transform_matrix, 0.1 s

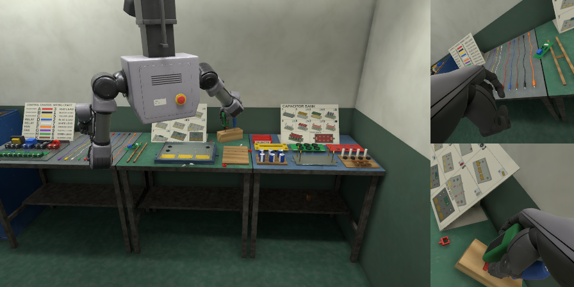R 546 -600 944, 0 0 -100, 100 5 0, 56, tips 15 10 125, 24 81 126, 5 81 125, -14 80 122, -35 78 109. L 459 308 1007, 0 0 -100, -100 0 0, 6, tips 16 -31 108, 22 -61 109, 5 -43 74, -11 -40 66, -27 -38 60. Base. Camera -1151 313 1599, 82 -40 -40, -45 -90 -1
right matrix: -0.053 0.999 0.000 0.546 0.999 0.053 -0.001 -0.600 -0.001 0.000 -1.000 0.944; gripper: 0.056; thumb: 0.015 0.010 0.125; index: 0.024 0.081 0.126; middle: 0.005 0.081 0.125; ring: -0.014 0.080 0.122; little: -0.035 0.078 0.109
left matrix: -0.004 -1.000 0.001 0.459 -1.000 0.004 0.001 0.308 -0.001 -0.001 -1.000 1.007; gripper: 0.006; thumb: 0.016 -0.031 0.108; index: 0.022 -0.061 0.109; middle: 0.005 -0.043 0.074; ring: -0.011 -0.040 0.066; little: -0.027 -0.038 0.060
base: 0.000 0.000 0.000

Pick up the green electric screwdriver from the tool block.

right gripper: 0.048; thumb: 0.015 0.014 0.125; index: 0.024 0.076 0.126; middle: 0.005 0.076 0.125; ring: -0.014 0.075 0.122; little: -0.034 0.072 0.109
left thumb: 0.016 -0.032 0.108; little: -0.027 -0.037 0.059
